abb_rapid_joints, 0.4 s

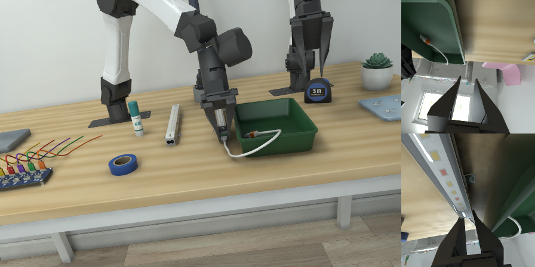R joints 50 23 103 34 114 50, 356 -4 14, 51 -1 -86, 7 100 3, 20. L joints 17 -26 133 25 91 -2, 355 212 132, 72 -21 -66, 32 95 4, 30. Camera 1000 -76 317, -91 3 -40, 9 99 -15
T_ROB_R: MoveAbsJ [50.2,23.3,102.6,33.7,113.9,50.3], vmax, fine, tool0;
T_ROB_R: g_MoveTo 20.1;
T_ROB_L: MoveAbsJ [17.3,-26.4,133.4,24.6,90.6,-2.3], vmax, fine, tool0;
T_ROB_L: g_MoveTo 30.1;

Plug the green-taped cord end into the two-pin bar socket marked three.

T_ROB_R: MoveAbsJ [50.5,20.3,101.5,38.8,116.2,50.0], vmax, fine, tool0;
T_ROB_R: g_MoveTo 35.2;
